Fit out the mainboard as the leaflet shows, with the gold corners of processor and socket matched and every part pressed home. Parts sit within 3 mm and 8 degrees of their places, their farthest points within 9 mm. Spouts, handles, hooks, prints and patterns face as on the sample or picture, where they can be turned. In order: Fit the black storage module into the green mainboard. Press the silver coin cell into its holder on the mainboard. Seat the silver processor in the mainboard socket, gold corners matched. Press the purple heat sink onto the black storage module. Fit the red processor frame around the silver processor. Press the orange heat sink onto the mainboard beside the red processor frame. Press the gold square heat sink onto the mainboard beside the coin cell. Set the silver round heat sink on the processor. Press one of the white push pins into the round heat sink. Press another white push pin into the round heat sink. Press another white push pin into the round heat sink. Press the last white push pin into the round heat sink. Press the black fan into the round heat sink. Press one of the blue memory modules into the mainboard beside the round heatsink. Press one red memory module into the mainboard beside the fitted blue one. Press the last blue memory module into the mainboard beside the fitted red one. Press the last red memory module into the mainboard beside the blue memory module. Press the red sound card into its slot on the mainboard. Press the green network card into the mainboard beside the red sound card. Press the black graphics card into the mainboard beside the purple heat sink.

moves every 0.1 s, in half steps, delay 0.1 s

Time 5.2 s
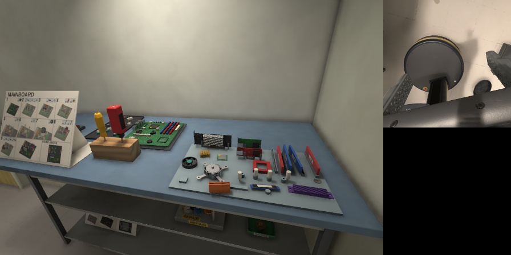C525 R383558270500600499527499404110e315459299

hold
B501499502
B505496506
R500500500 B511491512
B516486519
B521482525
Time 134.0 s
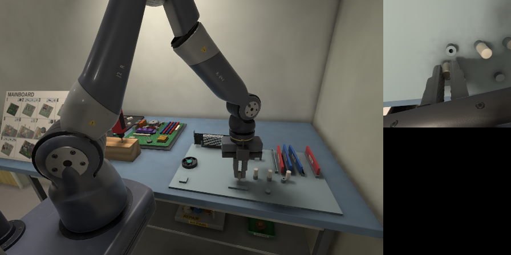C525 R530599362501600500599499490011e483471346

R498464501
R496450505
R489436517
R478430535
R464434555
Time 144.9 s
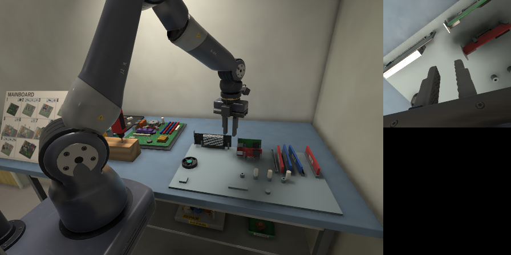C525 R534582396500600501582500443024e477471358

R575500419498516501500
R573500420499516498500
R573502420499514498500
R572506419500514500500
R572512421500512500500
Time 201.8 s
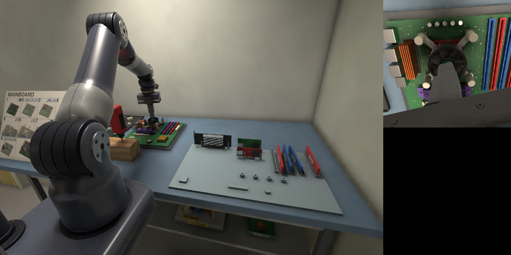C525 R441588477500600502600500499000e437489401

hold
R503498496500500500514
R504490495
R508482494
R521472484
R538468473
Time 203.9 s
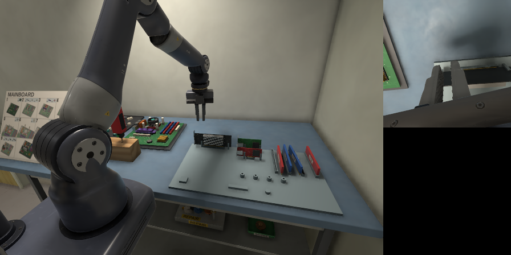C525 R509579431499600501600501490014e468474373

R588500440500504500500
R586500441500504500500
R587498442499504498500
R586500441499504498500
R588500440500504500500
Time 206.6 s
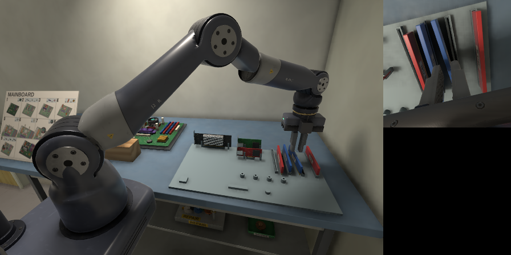C525 R583592382499600500598501480014e509502356

hold
hold
R500504496
R499514494
R500526496501500497500
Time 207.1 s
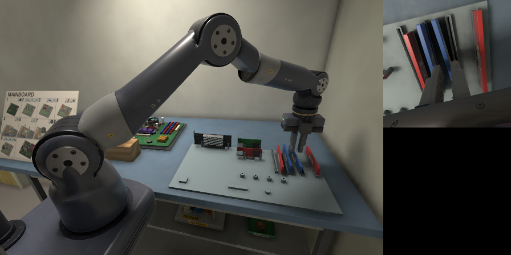C525 R583593381499600500598501480014e509502356

R499534498
R499528498
R499518498499500498500
hold
hold
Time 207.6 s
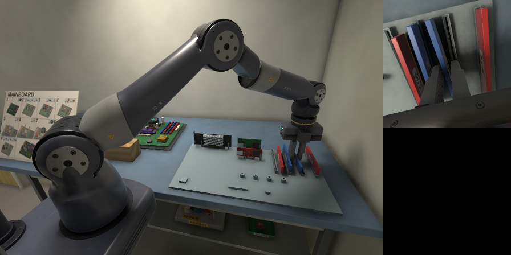C525 R583600381501600500598499480014e510504356

R498498501
hold
R497498499500500500486
R497498499
hold
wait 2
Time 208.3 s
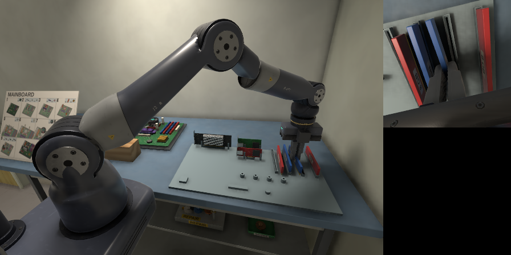C525 R583600381501600500598499480005e510504356

hold
R499490498
R499478498
R498460501
R495444503
R481426512
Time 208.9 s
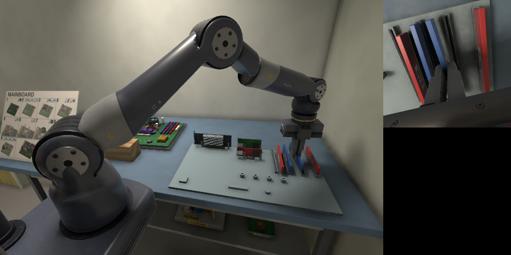C525 R583594381501600500598499480005e508500356

R466418520
R444426536
R430444546
R418460555
R413476558501502502500
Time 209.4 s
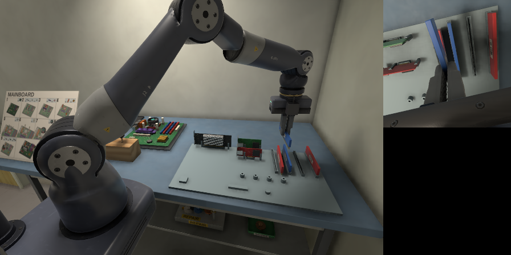C525 R570576390501600500598499480005e496485359

R412486560
R414494559
R414496559
R411498558
R411498558500502500500
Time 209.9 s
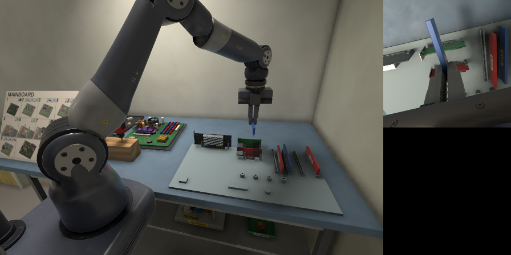C525 R546574407501600500598499479005e482477364

R411498558
R412498560
R412500560
R414498559501502502500
R414498559
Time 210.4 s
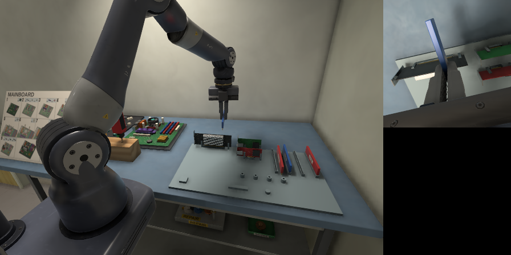C525 R525574422501600500598499478005e473474369

R413498558
R414498559
R414498559
R412498560
R414498559502502499500
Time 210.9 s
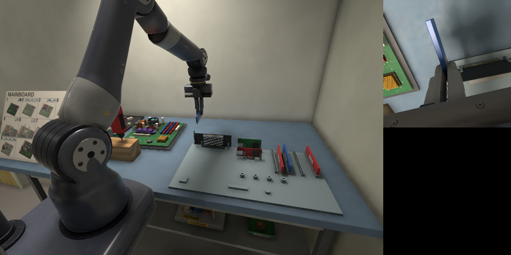C525 R498574441501600500597499477005e460473378

R415500557
R413502558
R414504559501500502500
R415512558
R416524556501502502500
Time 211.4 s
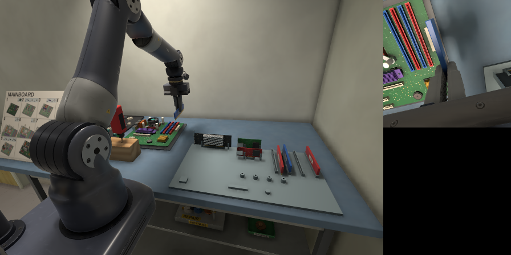C525 R475574458501600501597499476005e451477387

R425538551
R438550542
R459558529
R478556514
R493538504
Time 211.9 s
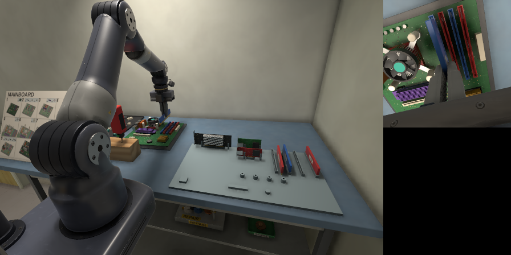C525 R458587470500600501597500475005e445487397

R497522499
R501508497
R501504497
hold
hold
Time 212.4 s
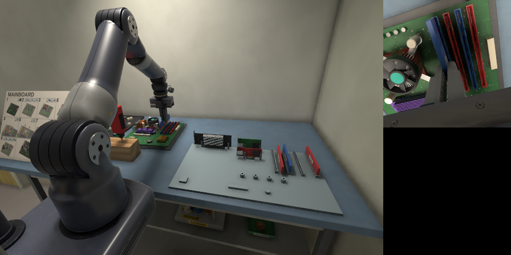C525 R458592470500600501597500475005e445488399

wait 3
R503496496
hold
R503498496
hold
hold
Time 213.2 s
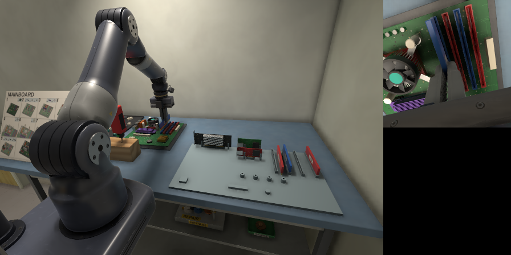C525 R458592470500600501597500475005e446488399

hold
R501504497
R500510496
R500514496499502498500
R501514497
R501514497
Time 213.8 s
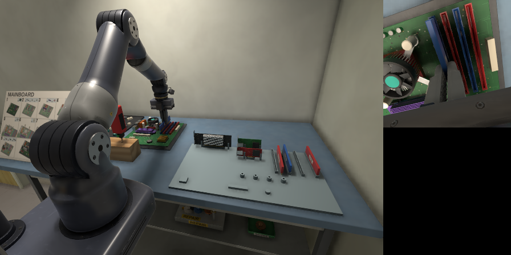C525 R458595470501600501597499474005e446489400

R501518497
R501522497
R501528497
R501532497
R501538497
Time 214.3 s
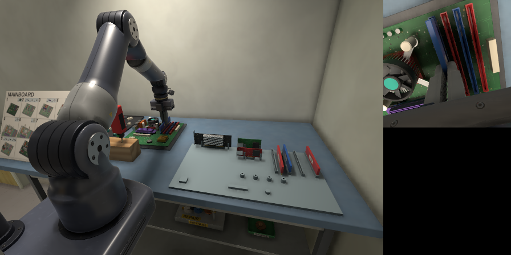C525 R458596469501600502597499475005e446490400

R501542497
R501544497
hold
hold
R501520497500500500500
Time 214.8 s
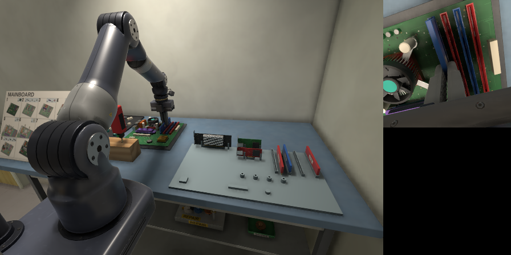C525 R458597470501600502597499475005e446490400

R501504497
R501500497
hold
hold
R501500497500500500510
R501500497500500500507
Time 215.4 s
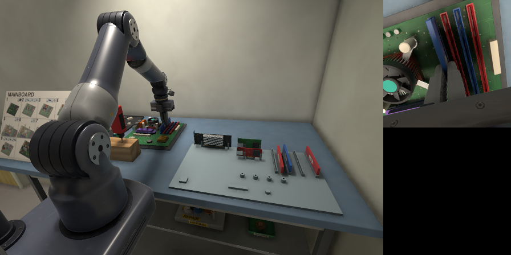C525 R458597470501600502597499475009e446490400

hold
hold
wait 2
R499488498
R499476498
R501472497
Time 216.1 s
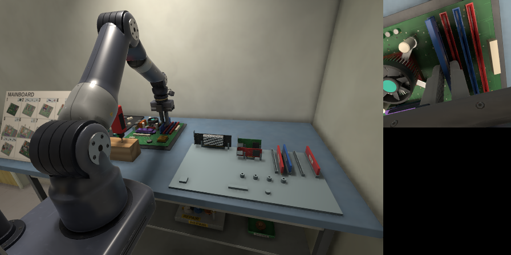C525 R458595469501600502597499475012e445488399

R502474499
R502484499
hold
hold
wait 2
R499498498500500500488
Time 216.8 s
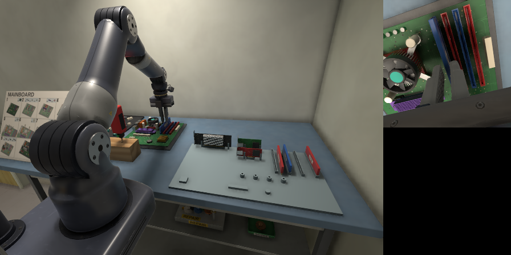C525 R458591470501600502597499475012e445487398

hold
hold
hold
R501502497
R501506497
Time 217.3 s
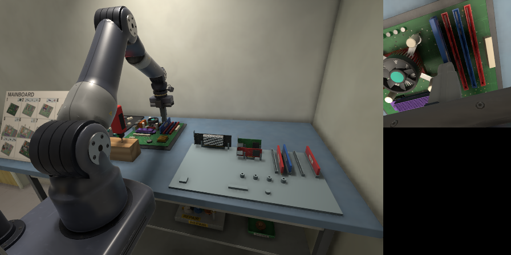C525 R458591470501600502597499475000e445487398

R501512497
R501516497
R501518497498500501500
R501528497
R501534497
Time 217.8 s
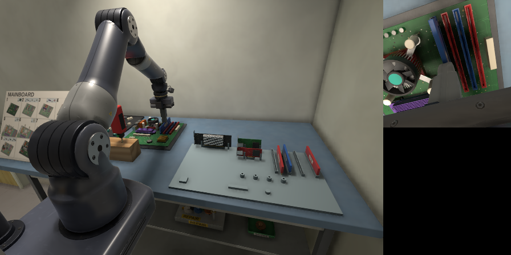C525 R458593470501600501597500475000e445488399

R501540497
R501542497
hold
R501532497
R501514497
R500506496
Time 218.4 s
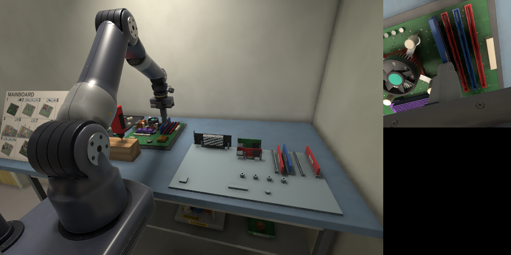C525 R458593470501600501597500475000e445489399

R500504496
hold
hold
R499490498
R499478498
R501478497
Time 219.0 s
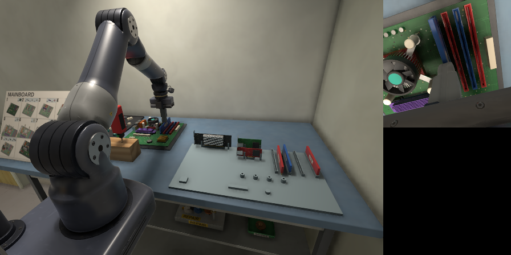C525 R458591470501600501597499475000e445487398

hold
hold
hold
R503490496500500500511
R508480494
R522472482
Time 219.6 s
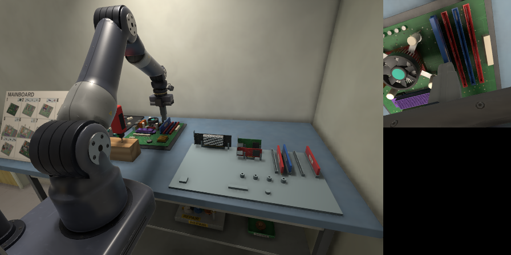C525 R458588469501600500597499475004e445486397

R539468468
R559472453
R573478441
R583486434500502500500
R586490432
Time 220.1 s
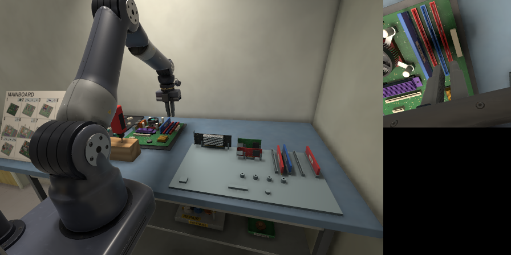C525 R473582458501600501597500474011e452478387

R588496431
R586498432
R586498432500502500500
R584498433
R586498432
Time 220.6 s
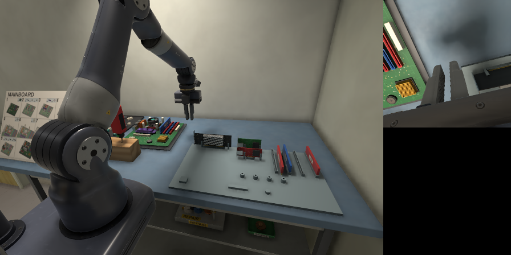C525 R494581441500600501596500473011e461474379

R586500432
R586500432
R585500434499502498500
R587500434
R586500432500502500500
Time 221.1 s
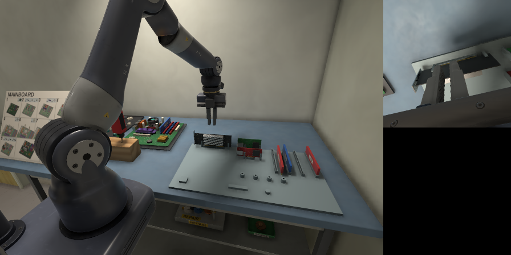C525 R520581421501600501596500472011e473474369

R586498432
R587498434
R584500433
R586500432499502498500
R587502434
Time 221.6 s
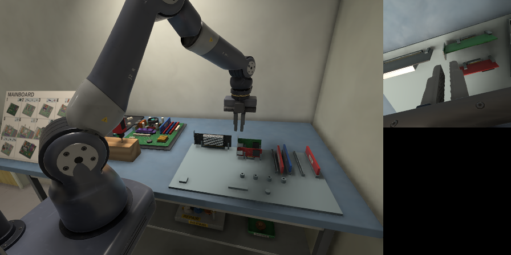C525 R544581402500600501596500471011e485478362

R585508434
R583514435
R576522439
R561532452500502500500
R541538467
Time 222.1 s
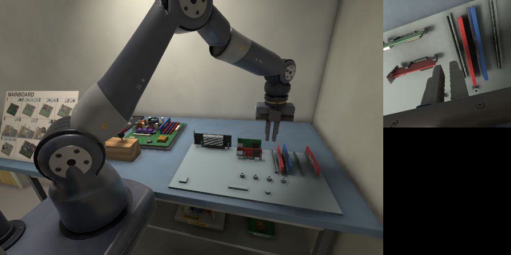C525 R566585385500600500596500471011e498487356

R520532483
R506522494
R498510501
R498504501
hold
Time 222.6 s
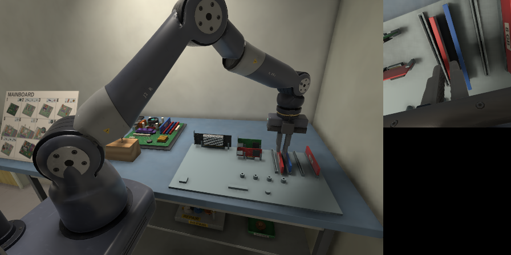C525 R571592382500600500595500470011e502491356

hold
R497498499
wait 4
R496500502
hold
hold
hold
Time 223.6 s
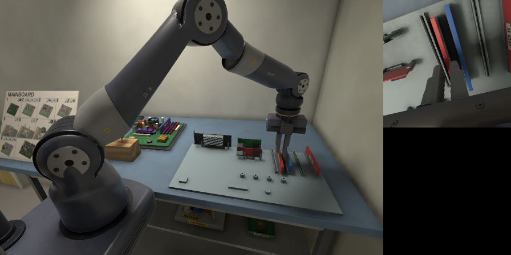C525 R570592382500600500595500470011e502491356

R499504498
R499514498
R499526498
R499532498499498498500
R499528498
R498516501500500500500
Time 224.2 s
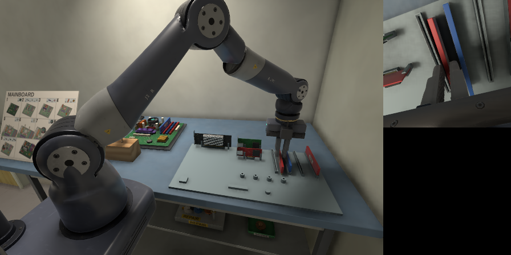C525 R570598382501600500596499471011e504494357

R500506500
hold
hold
R497500499
R497500499500500500489
hold
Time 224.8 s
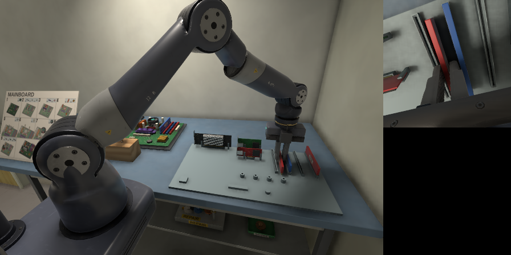C525 R571600382501600500596499470011e504495357

hold
hold
R498500501
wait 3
R499490498
R497478499
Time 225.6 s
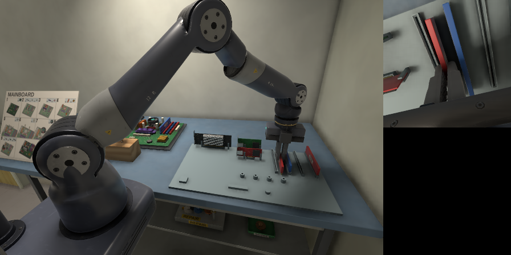C525 R570599382500600500596500470005e504494357

R496458502
R492442506
R477428517
R458424531
R440434545
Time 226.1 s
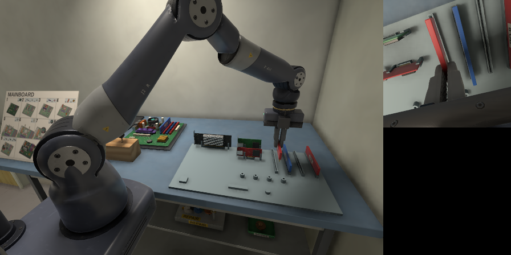C525 R566584386501600500596499470005e496485357

R425452555500498500500
R417470562
R415482566
R415490566
R414496564501498502500
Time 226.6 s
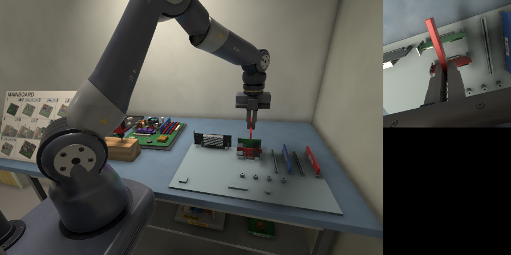C525 R546576402501600500596499471005e485477361

R414498564
R415498566
R415498566
R415500566500498500500
R415498566
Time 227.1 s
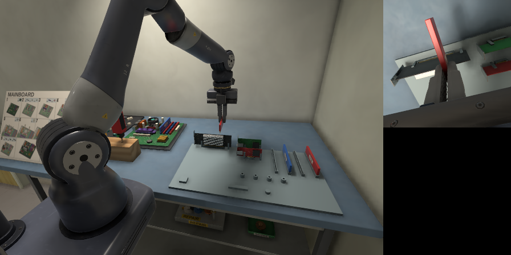C525 R521576422501600500596499473005e471473369

R415498566
R416498563501498502500
R415500566
R415500566
R415500566
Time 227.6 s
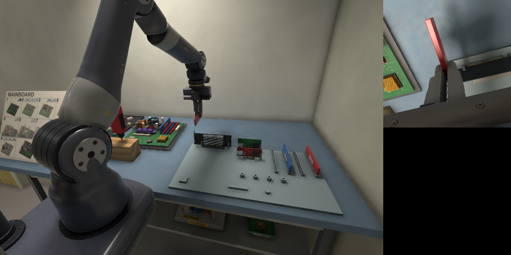C525 R500576439501600500596499474005e463473376

R417500565
R417502565500498500500
R417506565
R418514564503498501500
R423528559
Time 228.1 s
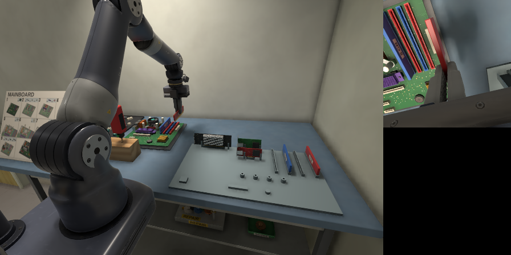C525 R474578459501600500597499475005e452478388

R431540553
R450548538
R471550522
R489538508
R496522502
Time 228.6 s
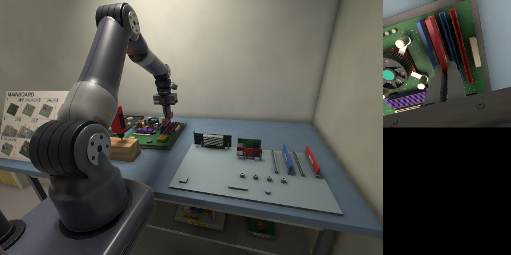C525 R462590468500600501597500475005e448487397

R501510497
R501504497
R501500497
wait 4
R503498496
hold
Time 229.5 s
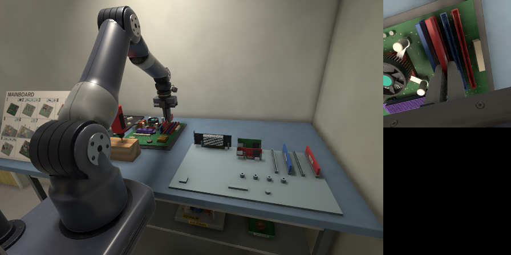C525 R462592468500600501597500475005e448487398

R503498496
hold
hold
R501504497499500503500
R501510497500500504500
R499512498
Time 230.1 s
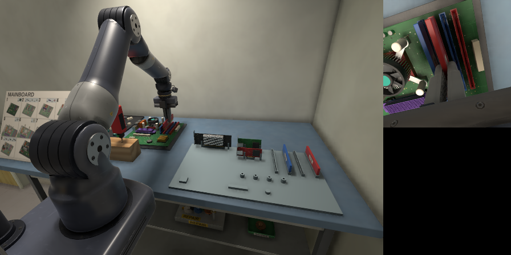C525 R463593468499600501597501475005e448488398

R495508498
R495508498
R499510498
R502512499
R502516499
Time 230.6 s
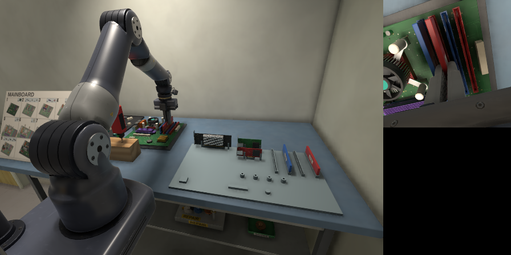C525 R462595468498600501597502475005e448489399

R501520497
R501526497
R501530497
R501536497
R502540499
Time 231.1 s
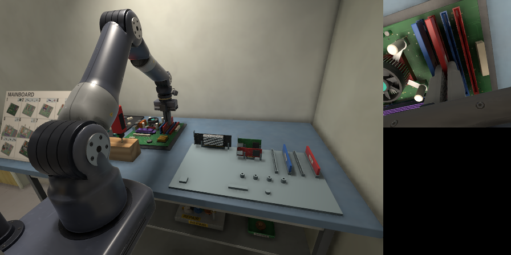C525 R462596468498600502597502475005e448489399

R502540499
R501536497
hold
hold
R501518497
R501504497500500500500
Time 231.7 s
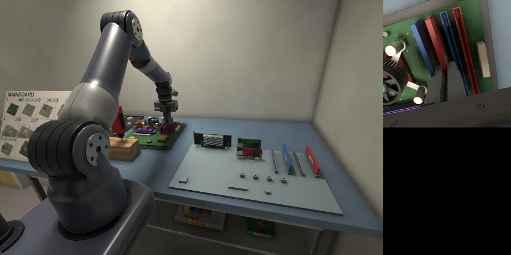C525 R462597468498600502597502475005e448490400

R501500497
hold
hold
R501500497500500500510
R501500497500500500504
hold
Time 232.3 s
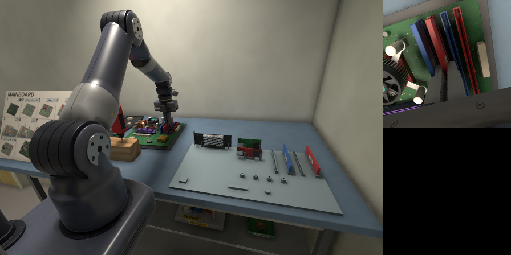C525 R462597468499600502597502475013e449489399

hold
hold
hold
hold
hold
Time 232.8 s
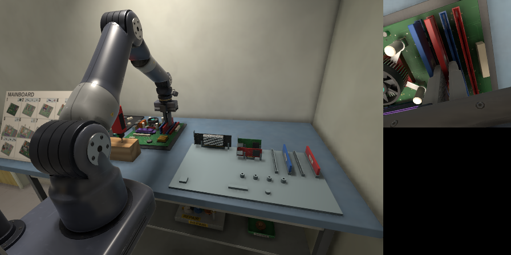C525 R462597468499600502597502475008e448489399

hold
R501486497
R501474497
R501468497
R500472500
R500482500
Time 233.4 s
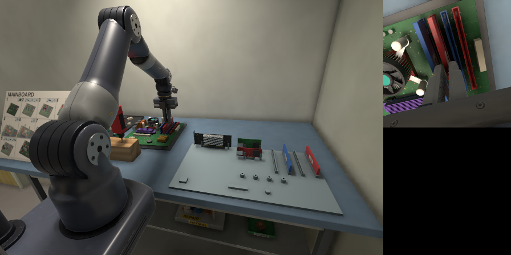C525 R462591468498600502597502475008e448487397

hold
hold
R501500497
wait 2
R503490496500500500510
R508480494
R522470482
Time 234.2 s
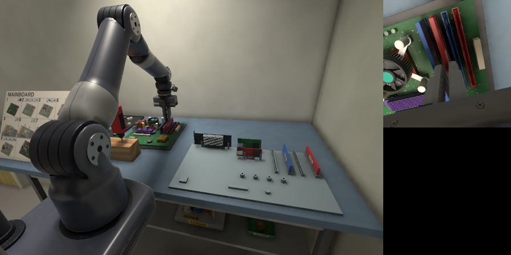C525 R462590468499600502597502475015e448486396

R538466469
R560468455
R576476442
R583484435
R587488434
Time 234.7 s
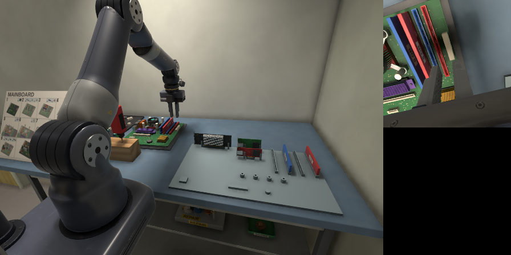C525 R477582457498600502597502475018e455478387

R587494434
R587498434499502498500
R589500433
R587498434
R587498434
